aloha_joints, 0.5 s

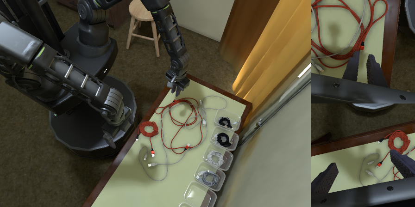R joints -36 21 -30 121 -14 44 18, 433 -160 221, 0 0 -100, 0 100 0, 110. L joints -13 44 -19 107 -14 31 88, 497 202 87, 0 1 -100, -97 22 1, 18. Torso joints 370. Camera 719 -361 1045, -25 41 -87, 86 52 0
[-0.222, 0.765, -0.335, 1.864, -0.246, 0.549, 1.532, 0.16, -0.626, 0.367, -0.523, 2.114, -0.242, 0.767, 0.309, 1.00, 0.370]

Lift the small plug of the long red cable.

[-0.190, 0.889, -0.337, 1.821, -0.215, 0.456, 1.563, 0.16, -0.626, 0.367, -0.523, 2.114, -0.242, 0.767, 0.308, 1.00, 0.370]
